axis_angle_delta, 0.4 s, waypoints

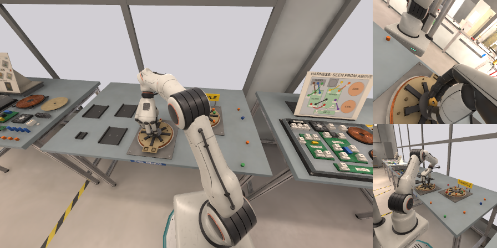R 527 265 60, 0 0 -100, -98 18 0, 18, tips 21 46 176, 33 84 178, 9 88 178, -15 61 79, -31 59 72. Base. Head -8 47. Camera 21 146 630, 68 -10 -73, -14 -99 0

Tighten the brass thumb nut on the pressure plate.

position: 0.0 0.1 0.0; rotation: 0.01 0.01 1.00 12.8; gripper: 2.1; thumb: 0.0 -0.1 0.0; index: 0.0 0.2 0.0; middle: 0.0 0.1 0.0; ring: 0.0 0.0 0.0; little: 0.1 0.0 0.1
base: 0.0 0.0 0.0
head: 0.1 0.1
